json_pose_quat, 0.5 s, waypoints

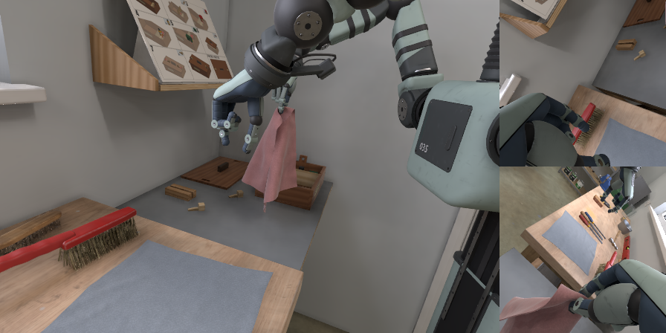R 440 -210 1160, -1 -1 -100, 38 92 -1, 0, tips 13 42 104, 13 55 105, 6 38 54, -8 36 47. L 522 165 1146, 1 0 -100, -81 58 0, 20, tips 13 -17 105, 13 -62 105, 5 -36 63, -8 -34 55. Base. Camera 473 602 1259, 5 -94 -32, -99 -9 10
{"right": {"position": [0.440, -0.210, 1.160], "rotation": [0.003, -0.194, -0.981, 0.005], "gripper": 0.000, "thumb": [0.013, 0.042, 0.104], "index": [0.013, 0.055, 0.105], "middle": [0.006, 0.038, 0.054], "ring": [-0.008, 0.036, 0.047]}, "left": {"position": [0.522, 0.165, 1.146], "rotation": [0.004, -0.457, 0.889, 0.000], "gripper": 0.020, "thumb": [0.013, -0.017, 0.105], "index": [0.013, -0.062, 0.105], "middle": [0.005, -0.036, 0.063], "ring": [-0.008, -0.034, 0.055]}, "base": [0.000, 0.000, 0.000]}

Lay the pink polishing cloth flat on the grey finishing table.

{"right": {"position": [0.440, -0.209, 1.160], "rotation": [0.003, -0.189, -0.982, 0.005], "thumb": [0.014, 0.054, 0.099], "index": [0.015, 0.042, 0.101], "middle": [0.006, 0.038, 0.053], "ring": [-0.008, 0.035, 0.048]}, "left": {"position": [0.523, 0.166, 1.146], "gripper": 0.019, "thumb": [0.012, -0.017, 0.105]}, "base": [-0.025, 0.030, -0.243]}
